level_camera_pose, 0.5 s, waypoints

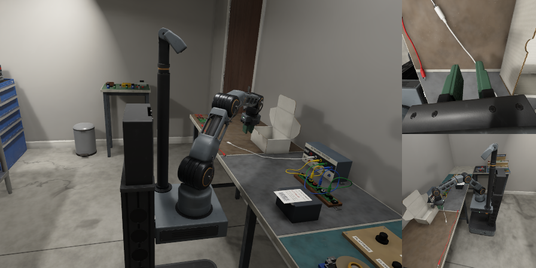R 297 475 1391, -7 98 18, 92 -1 39, 24. Base. Camera 598, 2 35 94, 100 -6 0
R574619598493598518592499539024 B500500500

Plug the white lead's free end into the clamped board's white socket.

R553628616484597519575499566024
